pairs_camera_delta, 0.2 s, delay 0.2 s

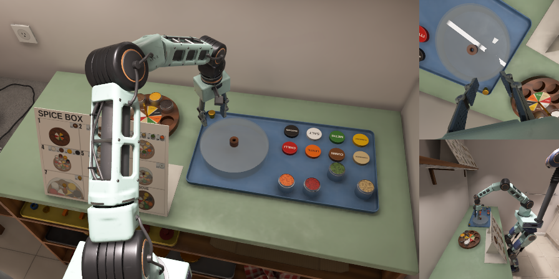R 13 -79 1225, 4 57 82, -87 42 -25, 61. Base. Camera 1043, -6 -61 -79

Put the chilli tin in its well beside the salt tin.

position x=+80 y=+43 z=-43 rotation rx=-1.0 ry=+0.4 rz=-0.2 | base forward=+0 left=+0 turn_left=+0.0
